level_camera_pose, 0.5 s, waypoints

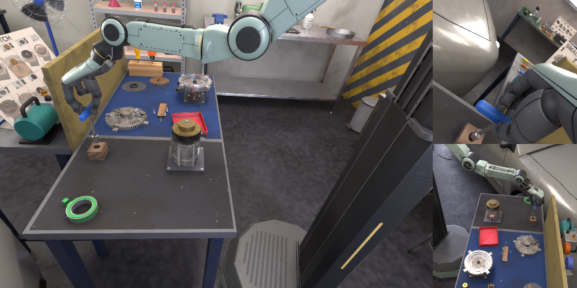R -366 395 646, -1 100 0, -100 -1 -6, 11, tips 20 39 149, 31 70 150, 8 70 150, -14 50 70. Base. Camera 582, 6 61 79, 100 -9 0
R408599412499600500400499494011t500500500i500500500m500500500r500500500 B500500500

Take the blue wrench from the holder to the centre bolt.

R421584412500600500401500516000t501519493i498490497m499491497r500501498 B501500500
